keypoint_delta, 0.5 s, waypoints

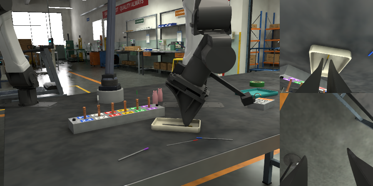R -468 85 548, -4 100 -2, 98 4 -18, 75. L 113 188 568, -47 87 16, -31 1 -95, 12. Camera 208, -1 20 98, 100 3 0

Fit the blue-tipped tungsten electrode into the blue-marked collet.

R500500500 L488458490536520489516506509
